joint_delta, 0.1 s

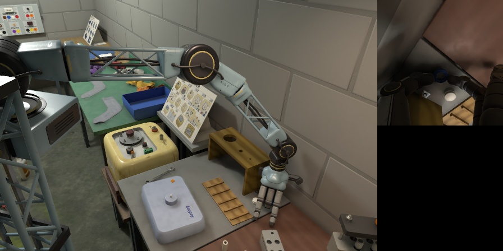R joints 56 88 -15 52 18 43 121, 427 -790 8, -5 2 -100, -98 20 5, 27, tips 0 -25 159, 30 122 159, 0 26 160, -30 125 157. Torso joints 822. Camera -456 -644 878, 83 19 -52, 23 -97 0

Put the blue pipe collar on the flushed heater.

R500500500500500500500498t500498498i500500499m500494497r500495504
